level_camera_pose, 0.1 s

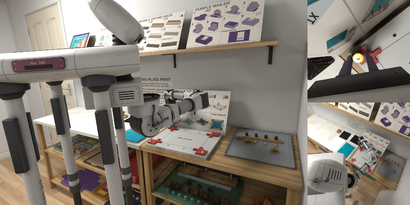R 95 484 1311, 0 100 0, 51 0 -86, 38. Base. Camera 1326, -2 23 97, 100 7 0
R524621578500600500551500414038 B500500500

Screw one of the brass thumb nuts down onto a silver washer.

R524621578500600499584500446038
